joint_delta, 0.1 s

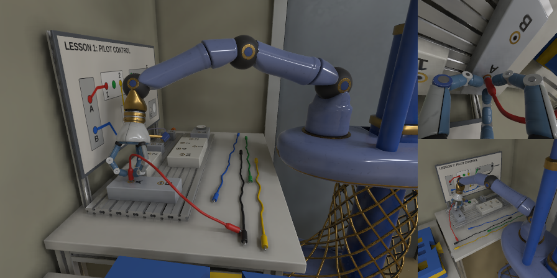R joints -19 66 1 46 22 62 -81, 662 301 74, 0 37 -93, -1 93 37, 19, tips 0 -16 131, 16 8 132, -16 8 132. Torso joints 537. Base. Camera 375 848 378, 12 -94 -32, -99 -12 -1

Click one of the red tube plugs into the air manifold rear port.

R496502499490499506507501t500499501i500501501m500501501 B500500500
